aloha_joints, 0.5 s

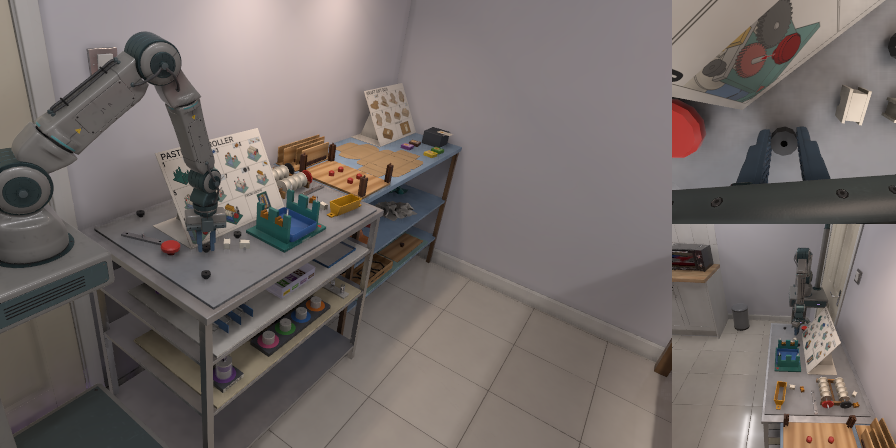R joints 15 46 6 119 -14 16 -55, 484 -75 35, 0 0 -100, 84 -54 0, 24. Torso joints 595. Base. Camera -294 -1007 804, 74 47 -48, 58 -81 12
[0.259, 0.797, 0.098, 2.069, -0.242, 0.284, -0.964, 0.22, 0.595, 0.000, 0.000, 0.000]

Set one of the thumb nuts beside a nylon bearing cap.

[0.255, 0.814, 0.093, 2.065, -0.245, 0.271, -0.961, 0.01, 0.595, 0.000, 0.000, 0.000]
